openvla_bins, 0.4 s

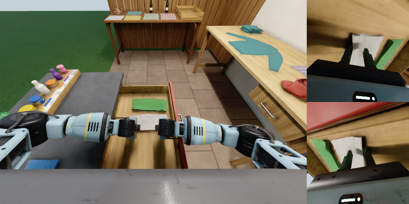R 54 163 641, -1 25 97, 2 97 -25, 34. L -116 162 640, -1 24 97, -2 -97 24, 34. Base. Head 0 52. Camera 1296, 0 -61 -79

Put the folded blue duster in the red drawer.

128 123 110 128 128 128 79 128 123 112 128 128 128 80 128 128 128 128 128
